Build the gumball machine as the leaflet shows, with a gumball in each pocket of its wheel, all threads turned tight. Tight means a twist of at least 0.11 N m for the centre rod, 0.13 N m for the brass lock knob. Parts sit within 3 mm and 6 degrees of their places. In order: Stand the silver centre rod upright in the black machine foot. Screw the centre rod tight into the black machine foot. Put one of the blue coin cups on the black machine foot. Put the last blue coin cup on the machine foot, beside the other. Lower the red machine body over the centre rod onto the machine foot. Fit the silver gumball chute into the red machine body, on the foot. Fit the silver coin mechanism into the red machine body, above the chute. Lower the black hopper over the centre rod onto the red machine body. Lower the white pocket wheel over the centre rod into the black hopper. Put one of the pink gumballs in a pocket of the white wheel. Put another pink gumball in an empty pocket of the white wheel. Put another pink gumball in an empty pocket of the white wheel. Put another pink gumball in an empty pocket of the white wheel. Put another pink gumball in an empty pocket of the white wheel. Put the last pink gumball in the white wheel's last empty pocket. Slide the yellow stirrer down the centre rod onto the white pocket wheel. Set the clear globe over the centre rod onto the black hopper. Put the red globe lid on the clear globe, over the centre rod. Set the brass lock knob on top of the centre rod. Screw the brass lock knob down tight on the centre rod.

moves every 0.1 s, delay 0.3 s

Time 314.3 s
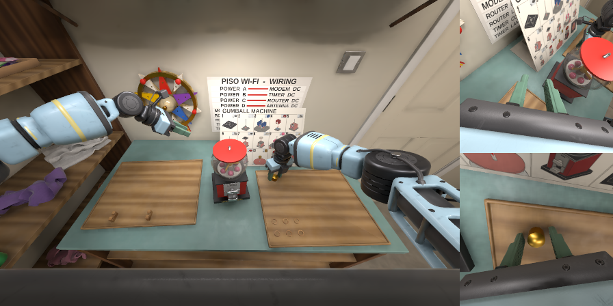C544 R552657365500600500593500537045e585569303 L453594377561571536551500414030e381549291 E500544

R500500500500500500460
R500500500500500500462
hold
hold
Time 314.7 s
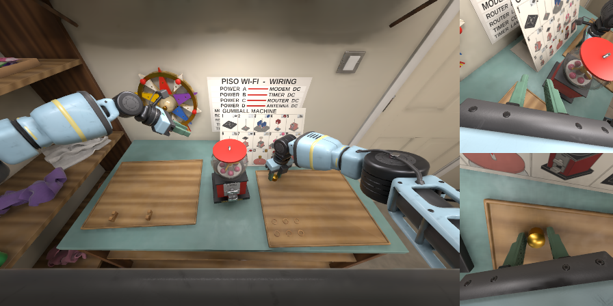C544 R552657365500600500593500537029e585569303 L452594377561571536551500414030e381549291 E500544

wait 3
R500493500
R499484500500499500500
R495473499500496500500
R490464497500493500500
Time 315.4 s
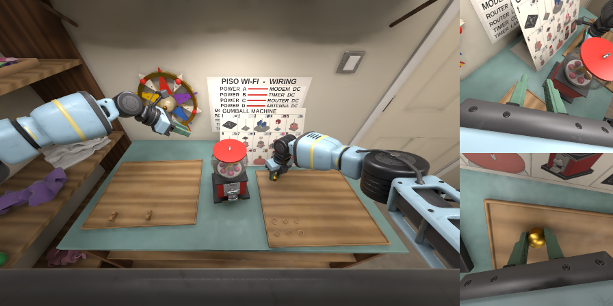C544 R552656365500600500593500537029e585569303 L452594377561571536551500414030e381549291 E500544

R485457496500489500500e505474503
R481455495499486500500e501473504
R479454496499486500500
R478454495499486499500
